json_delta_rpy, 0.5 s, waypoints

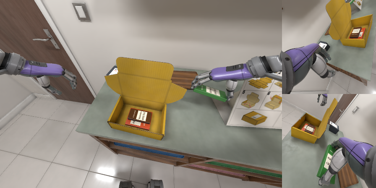R 420 -287 1016, 1 0 -100, 52 85 0, 96, tips 15 -19 119, 21 113 120, 4 112 122, -12 113 118. L 434 320 1023, 0 0 -100, -64 76 0, 39, tips 15 -20 124, 21 -74 125, 4 -74 125, -13 -75 122. Base. Head 0 50. Camera 161 0 1317, 64 0 -77, 0 -100 0

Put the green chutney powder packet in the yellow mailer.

{"right": {"position": {"x": -96.6, "y": 52.5, "z": -18.9}, "rotation": {"roll": 0.1, "pitch": 0.4, "yaw": 16.4}, "thumb": {"thumb_x": 0.0, "thumb_y": 22.0, "thumb_z": 5.0}, "index": {"index_x": -1.1, "index_y": -18.6, "index_z": 5.5}, "middle": {"middle_x": 0.1, "middle_y": -9.1, "middle_z": 1.8}, "ring": {"ring_x": 0.0, "ring_y": -3.0, "ring_z": 1.0}}, "left": {"position": {"x": 0.1, "y": 0.1, "z": -0.1}, "thumb": {"thumb_x": 0.2, "thumb_y": -0.5, "thumb_z": 0.1}, "middle": {"middle_x": 0.0, "middle_y": 0.7, "middle_z": 0.1}, "ring": {"ring_x": 0.0, "ring_y": -0.1, "ring_z": 0.0}}, "base": {"forward": -0.2, "left": 0.0, "turn_left": 0.0}}
